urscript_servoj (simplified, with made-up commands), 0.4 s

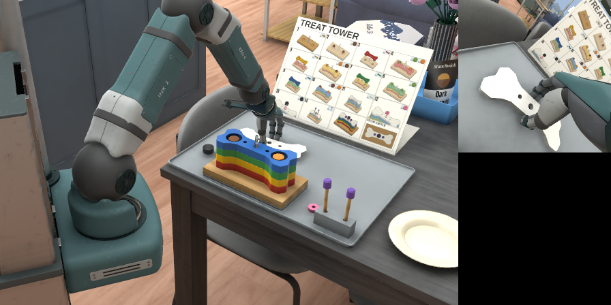R joints -34 39 104 0 -6, 551 341 21, 3 -5 -100, 79 62 0, 43, tips 15 17 125, 24 75 126, 7 76 125. Torso joints 518. Base. Camera -29 -864 834, 30 79 -54, 94 -35 2
servoj([-0.5872, 0.6814, 1.8153, 0.0003, -0.0982])
rq_move(140)
set_thumb([0.015, 0.017, 0.125])
set_index([0.024, 0.075, 0.126])
set_middle([0.007, 0.076, 0.125])
set_torso([0.518])
set_base([0.000, 0.000, 0.0000])

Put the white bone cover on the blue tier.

servoj([-0.5870, 0.6805, 1.8162, -0.0001, -0.0976])
rq_move(189)
set_thumb([0.015, 0.023, 0.124])
set_index([0.024, 0.069, 0.125])
set_middle([0.007, 0.071, 0.125])
